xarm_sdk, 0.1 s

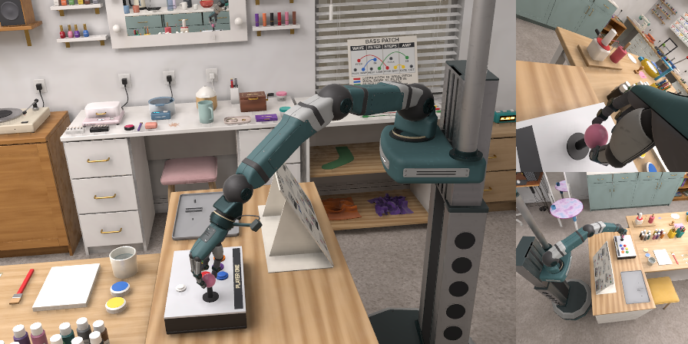R 629 518 116, 0 0 -100, 75 66 0, 14, tips 6 27 124, 24 67 125, 7 44 69. Base. Camera 365 1611 899, 11 -91 -41, -99 -9 -5
arm.set_servo_cartesian([629.0, 518.1, 116.0, 179.8, 0.1, 131.3])
arm.set_gripper_position(120)
arm.move_thumb(6.1, 27.2, 124.4)
arm.move_index(24.1, 67.0, 125.4)
arm.move_middle(6.7, 44.4, 69.4)
base.move(0.0, 0.0, 0.0)

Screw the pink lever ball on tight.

arm.set_servo_cartesian([628.9, 517.2, 116.7, 179.9, 0.0, 131.4])
arm.set_gripper_position(126)
arm.move_thumb(7.6, 25.2, 124.4)
arm.move_index(23.1, 69.0, 125.4)
arm.move_middle(6.7, 44.4, 68.6)
